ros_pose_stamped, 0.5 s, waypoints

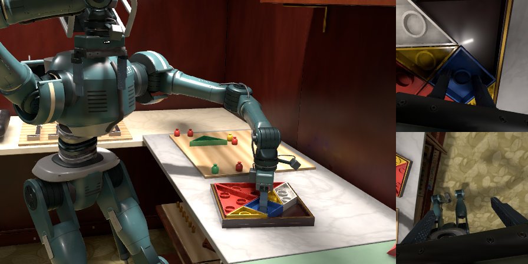R 355 -217 399, 0 0 -100, 0 -100 0, 110. L 563 191 29, 1 0 -100, 54 -84 0, 43. Base. Camera 1242 -884 600, -63 73 -27, 75 66 3
right_pose: {position: {x: 0.3554, y: -0.2172, z: 0.3994}, orientation: {x: -1.000, y: 0.000, z: 0.000, w: 0.000}}
right_gripper: {position: 0.1100}
left_pose: {position: {x: 0.5626, y: 0.1907, z: 0.0286}, orientation: {x: 0.960, y: 0.279, z: 0.004, w: 0.000}}
left_gripper: {position: 0.0426}
base: {forward: 0.0000, left: 0.0000, turn_left: 0.000}

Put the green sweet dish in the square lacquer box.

left_pose: {position: {x: 0.5550, y: 0.1958, z: 0.0660}, orientation: {x: 0.957, y: 0.291, z: 0.004, w: 0.000}}
base: {forward: 0.0001, left: -0.0002, turn_left: 0.000}
